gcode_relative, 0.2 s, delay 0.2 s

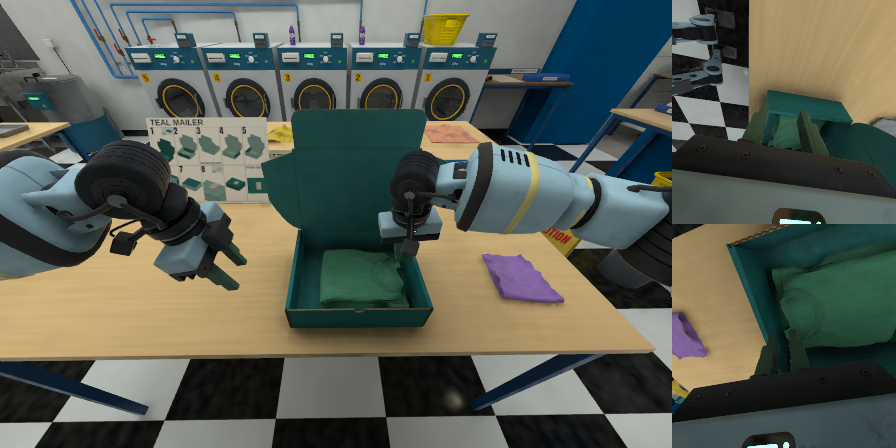R 523 -156 117, 5 -13 -99, 0 99 -13, 15. L 433 182 180, 9 -25 -96, 100 0 9, 40. Base. Head 0 42. Camera 191 0 513, 74 0 -67, 0 -100 0

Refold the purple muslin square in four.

T1 G91 G1 X-0.8 Y-1.1 Z3.3 A0.9 B0.0 C-2.3 S15.0
